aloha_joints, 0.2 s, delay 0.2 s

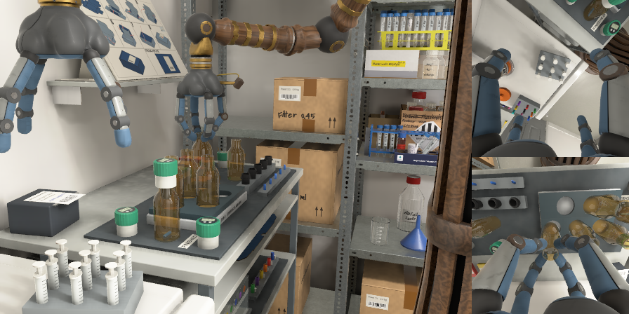R joints 42 46 -94 100 45 -95 5, 595 -89 195, 0 -1 -100, 60 80 -1, 26, tips 0 -23 177, 23 0 178, 0 23 178, -22 0 178. L joints 94 58 -102 122 57 -97 118, 477 453 290, 0 0 -100, -1 -100 0, 195, tips 0 110 179, 110 0 179, 0 -110 179, -110 0 179. Torso joints 672. Base. Camera -71 910 398, 48 -85 -22, -87 -49 1
[1.643, 1.009, -1.778, 2.121, 0.987, -1.700, 2.060, 1.00, 0.000, 0.110, 0.179, 0.110, 0.000, 0.179, 0.000, -0.110, 0.179, -0.110, 0.000, 0.179, 0.736, 0.796, -1.634, 1.750, 0.793, -1.653, 0.079, 0.13, 0.000, -0.023, 0.177, 0.023, 0.000, 0.178, 0.000, 0.023, 0.178, -0.022, 0.000, 0.178, 0.672, 0.000, 0.000, 0.000]

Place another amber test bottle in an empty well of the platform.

[1.644, 1.009, -1.779, 2.122, 0.987, -1.700, 2.060, 1.00, 0.000, 0.110, 0.179, 0.110, 0.000, 0.179, 0.000, -0.110, 0.179, -0.110, 0.000, 0.179, 0.720, 0.789, -1.632, 1.741, 0.786, -1.647, 0.091, 0.06, 0.000, -0.006, 0.168, -0.003, 0.000, 0.162, 0.000, -0.003, 0.163, 0.003, 0.000, 0.163, 0.673, 0.000, 0.000, 0.000]
